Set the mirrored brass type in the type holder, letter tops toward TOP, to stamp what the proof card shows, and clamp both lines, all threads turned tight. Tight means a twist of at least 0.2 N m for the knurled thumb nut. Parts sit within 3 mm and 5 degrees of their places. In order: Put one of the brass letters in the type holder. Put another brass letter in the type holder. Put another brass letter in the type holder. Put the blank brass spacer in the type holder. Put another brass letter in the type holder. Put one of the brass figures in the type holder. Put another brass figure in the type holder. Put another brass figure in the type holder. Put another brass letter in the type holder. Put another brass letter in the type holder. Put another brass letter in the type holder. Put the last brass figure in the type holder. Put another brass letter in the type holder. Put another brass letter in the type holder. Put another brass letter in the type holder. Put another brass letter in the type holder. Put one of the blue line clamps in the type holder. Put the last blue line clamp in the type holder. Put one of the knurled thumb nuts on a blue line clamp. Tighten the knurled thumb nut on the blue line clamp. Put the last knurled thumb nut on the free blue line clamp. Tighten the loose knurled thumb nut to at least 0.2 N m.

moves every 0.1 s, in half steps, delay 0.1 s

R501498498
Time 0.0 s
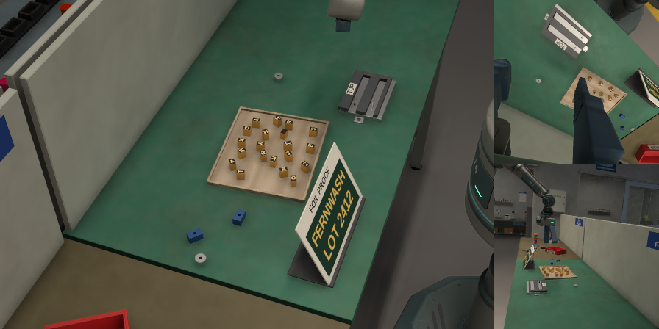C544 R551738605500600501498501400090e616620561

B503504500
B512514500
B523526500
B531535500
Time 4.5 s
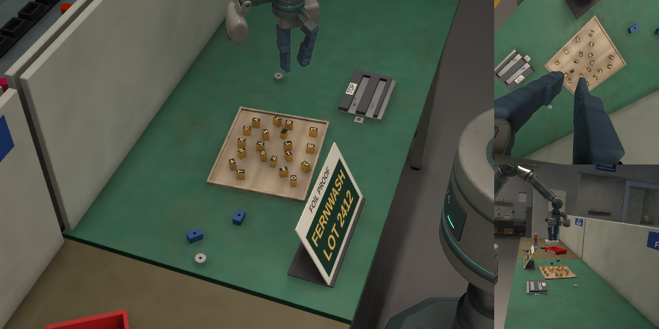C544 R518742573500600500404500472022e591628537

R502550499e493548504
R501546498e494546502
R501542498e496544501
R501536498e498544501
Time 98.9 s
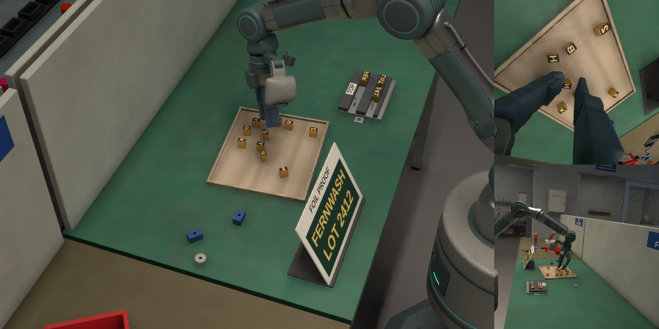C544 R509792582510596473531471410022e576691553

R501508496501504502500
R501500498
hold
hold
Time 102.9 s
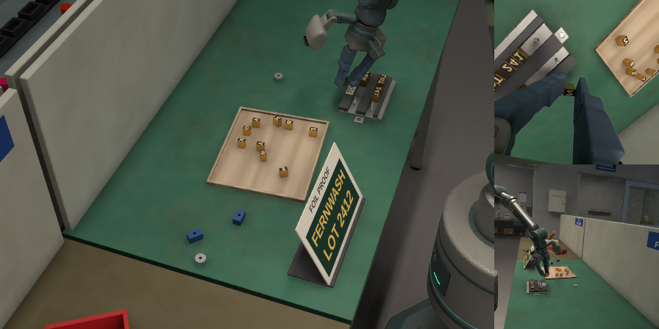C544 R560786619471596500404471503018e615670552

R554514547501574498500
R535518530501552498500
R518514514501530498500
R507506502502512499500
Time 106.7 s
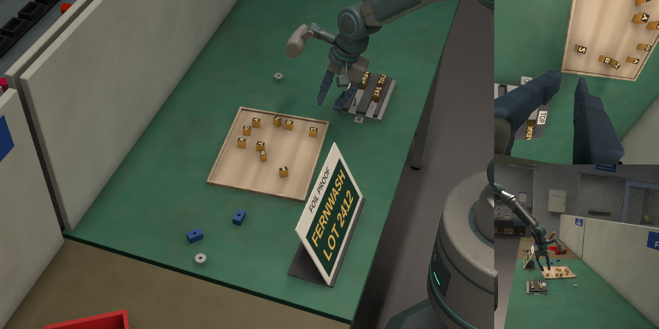C544 R538786593474596510410472532026e611667537

R471532462498498501500
R487530481
R496520493501498502500
hold
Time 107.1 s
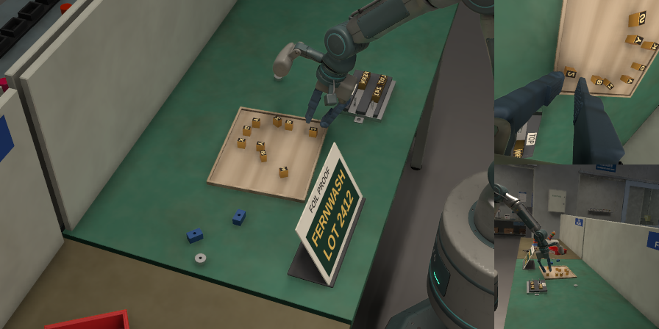C544 R533793588473596510409472531022e607668538

hold
hold
hold
R498508499
R496518501
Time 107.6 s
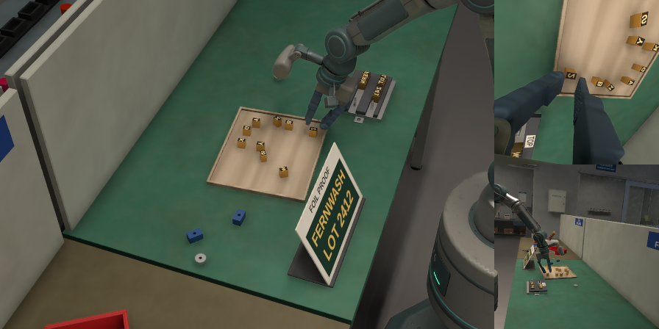C544 R533794588473596510409471531022e606668539

R496522501
R500516500
R503510497
R505506497
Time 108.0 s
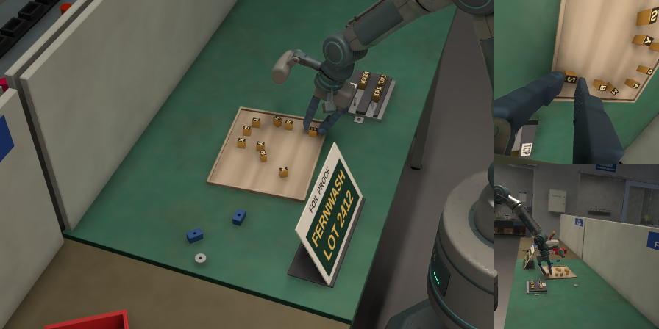C544 R533798588473596509409471531022e604670541

R505502497
hold
hold
R502498499500500500491
hold
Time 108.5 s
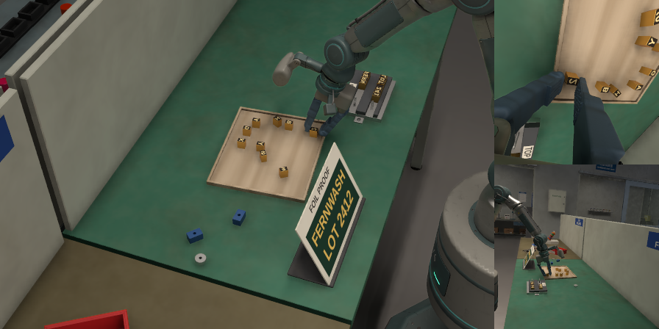C544 R533799588473596510409471531022e604670541

hold
hold
hold
R499496498500500500492
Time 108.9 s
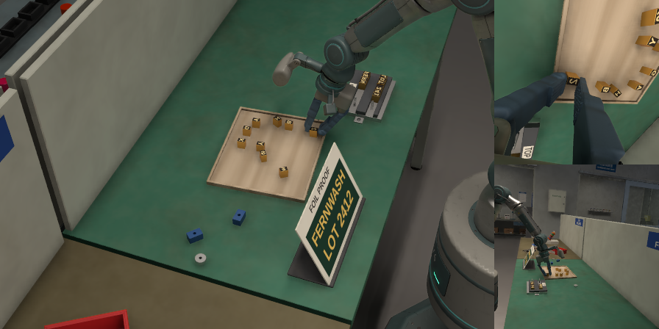C544 R533799588473596509409471531018e603670541

hold
hold
hold
R504492499
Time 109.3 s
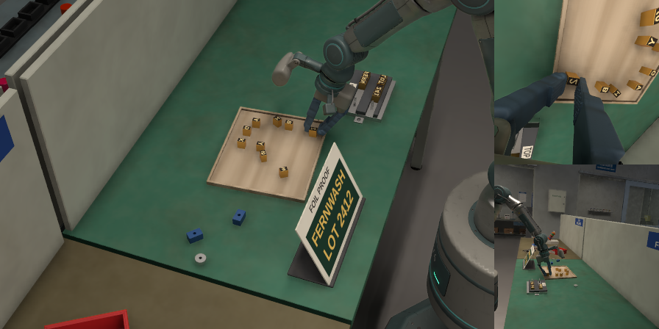C544 R533799588473596509409471531018e603670541

R502486499500498500500
R501478498500488500500
R499470496500474500500
R503462497498454501500
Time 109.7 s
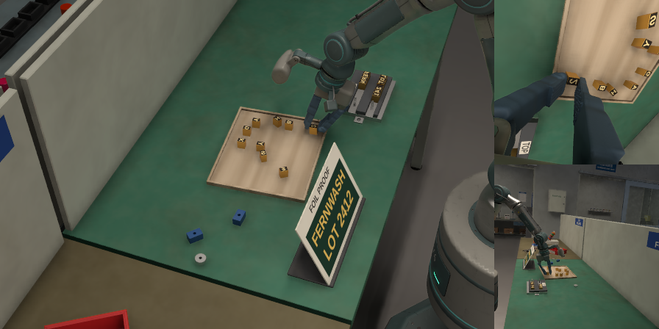C544 R533794588472596506406472519018e605669540

R508458500498434501500
R521460507499418502500
R532468512499412502500
R542476516499408502500
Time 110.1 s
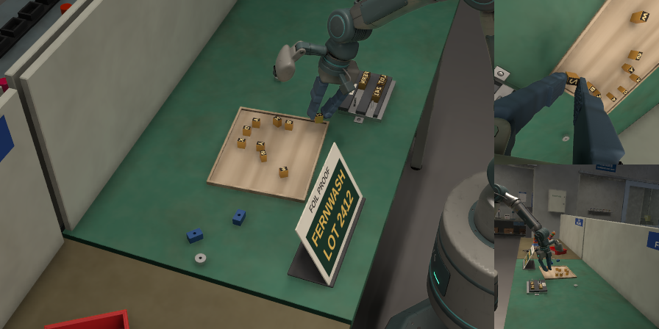C544 R537787589472596491409471471018e609669543

R546484519500408500500
R548490518500408500500
R550494517500408500500
R552496517500406500500
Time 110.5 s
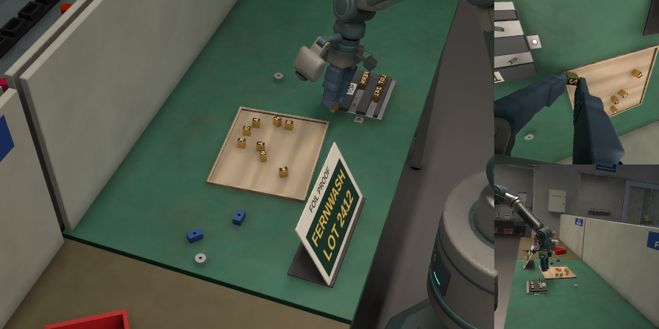C544 R546785594483596476446471421018e608671549

R557498518500406500500
R559498519502408499500
R560500521502408499500
R560500523502408499500
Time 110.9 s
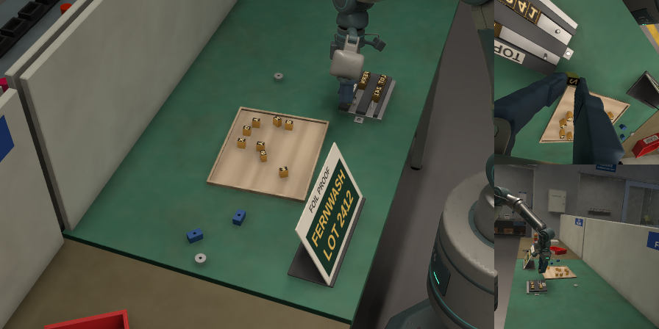C544 R558785598501596471507471404018e607673554

R561502525500408500500
R561504527502408499500
R561508527502408499500
R554510523502414499500
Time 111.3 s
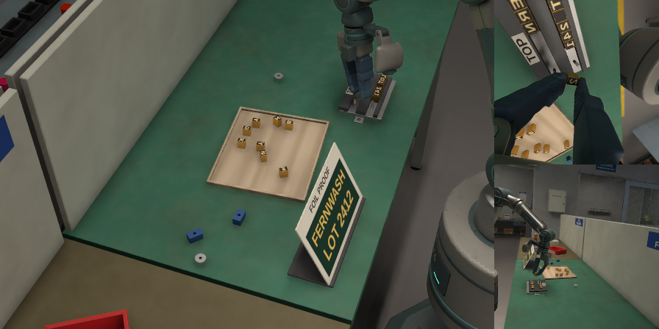C544 R570787604518596478564472429018e607674555

R543512520502422499500
R528512513502440499500
R516510506502460499500
R507504502502482499500
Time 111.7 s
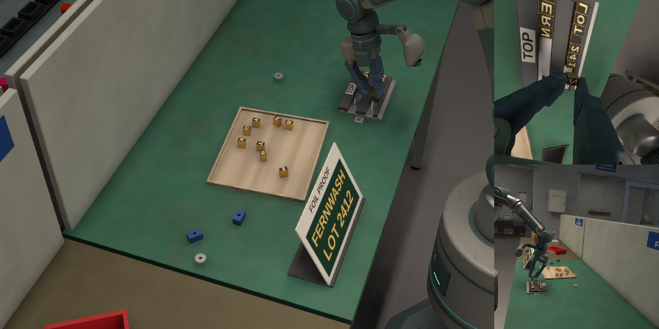C544 R577790607526596488588471463018e607673554

R502498499502494499500
hold
hold
R501504498500502500500
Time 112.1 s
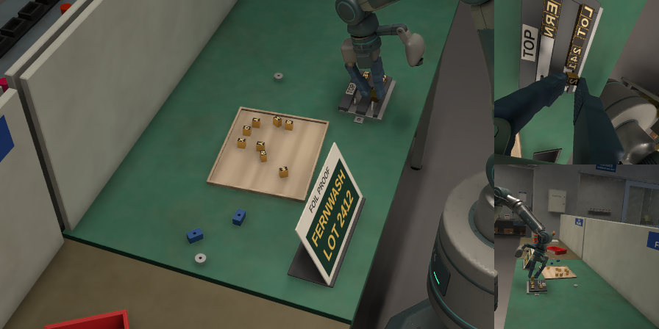C544 R577790607527596490589471465018e607673553

R501512496
R503518495500502500500
R503518497
R502516499
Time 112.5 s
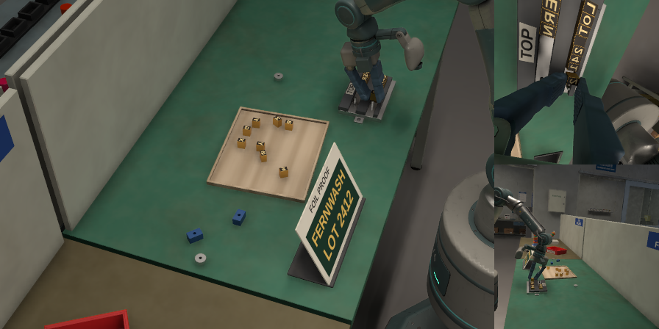C544 R577793607527596489589471464018e606674555

R502512501
R503508503
R503506503
R502504501
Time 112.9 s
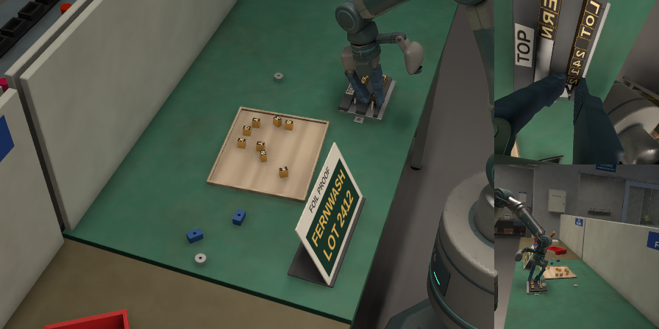C544 R577796608527596489589471464018e605675556

R502504499
hold
hold
R502498499500500500504
hold
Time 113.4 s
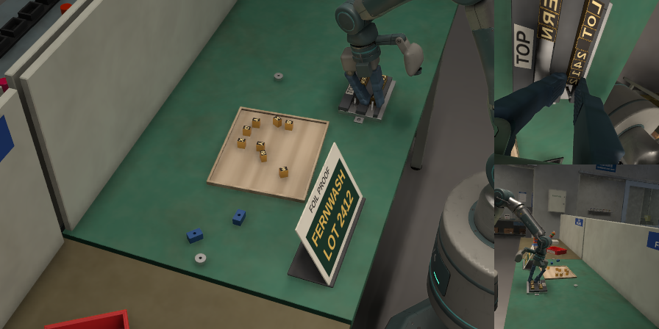C544 R577797608527596489589471464018e605676557

hold
hold
hold
R502498499500500500510
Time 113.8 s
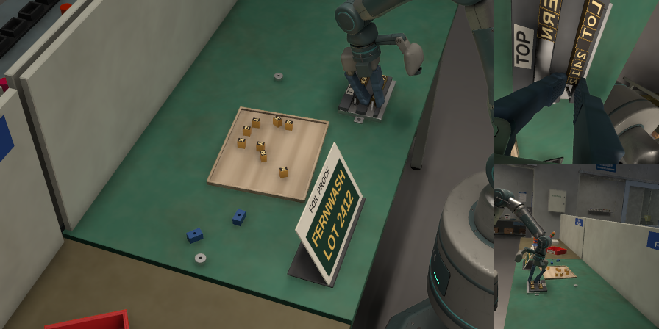C544 R577797608527596489589471465018e605676557

R502498499500500500504
hold
hold
R501500498
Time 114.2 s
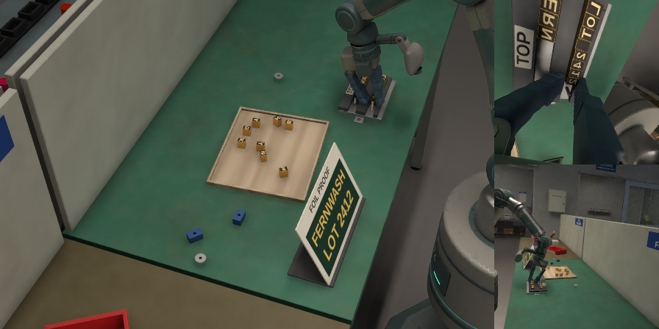C544 R577796608527596489589471465020e605676557

R503496497
R503488497
R503478497
R498466494500498500500
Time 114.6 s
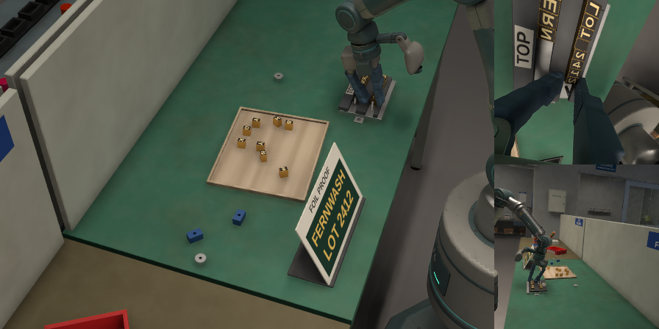C544 R577795608527596489589471465022e605675556

R492454488500496500500
R476452473499490498500
R453460450498484494500
R434474431498480492500
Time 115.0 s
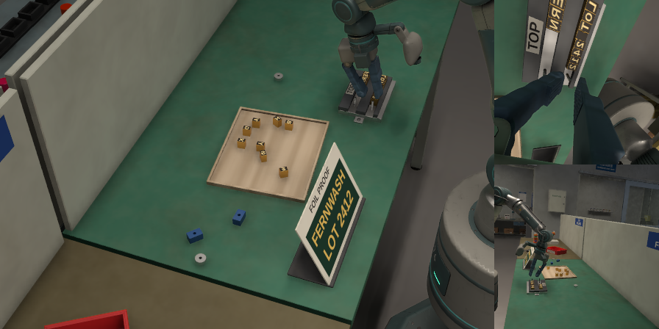C544 R572786603529595491591469471022e605672550

R420486420498478492500
R417492415498476494500
R416496411498476494500
R416496411498476492500
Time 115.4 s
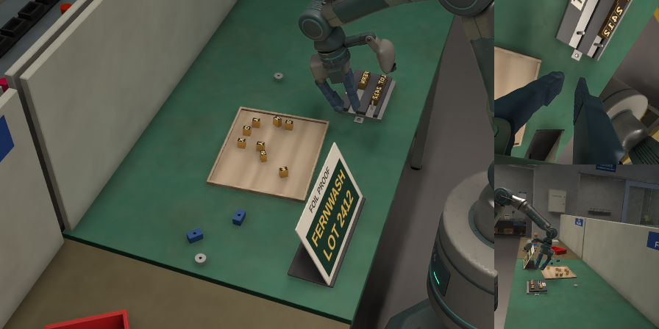C544 R555784585536593496592464486022e597673543

R414496413498476492500
R414498413498476492500
R416498411498476494500
R416502411498476494500
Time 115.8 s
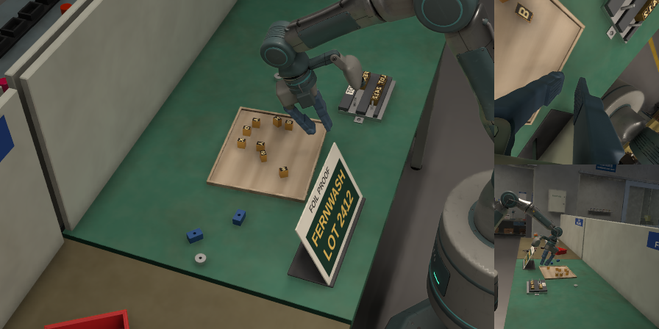C544 R534784565542591503591458505022e585677536

R416506413498476494500
R425518423498478494500
R440532440500478494500
R462538460501482496500
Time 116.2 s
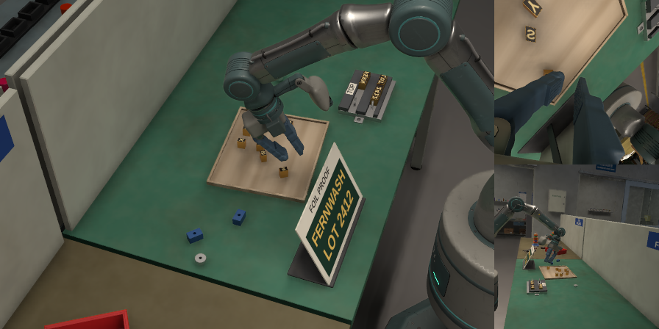C544 R521787552545589510587454518022e573685528

R482536478499488498500
R494522493500494500500
hold
R500500500
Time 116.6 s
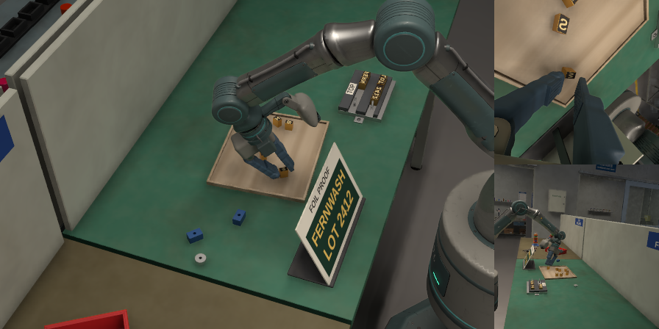C544 R518793549546588513585452523022e568688527

hold
hold
R507508502
R511516503
R511516501
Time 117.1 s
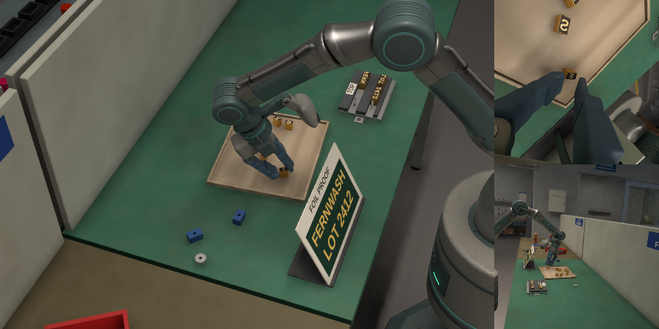C544 R519795549546588513585452523022e568688527

R506508498
R499506498500498500500
R498504499
R498502499
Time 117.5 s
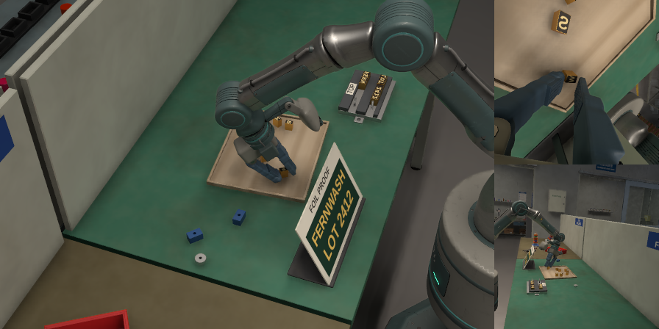C544 R519797549546588513585452523022e568689527

hold
hold
R502498499500500500490
hold
hold
